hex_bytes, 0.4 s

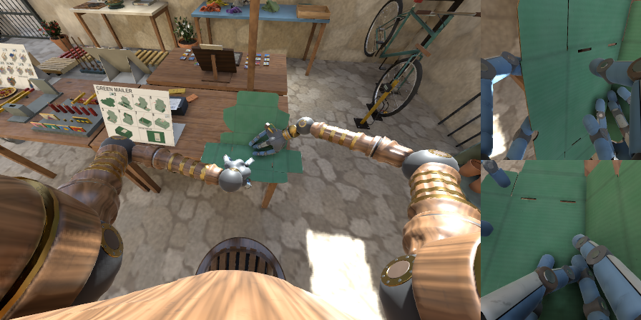R 84 708 561, -77 64 3, 48 54 69, 0, tips 0 25 162, 32 5 190, 10 27 187, -23 -6 187. L -12 713 422, 8 79 61, -63 -43 64, 111, tips 0 65 179, 66 -1 178, 1 -65 178, -64 0 178. Base. Camera 1541, 0 83 56, 100 0 0

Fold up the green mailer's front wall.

800800800800800800FFF8008037F38008008007EC8478177C58448077088F36F38008008006EE8008008007F680A80E800800800800800800800800800
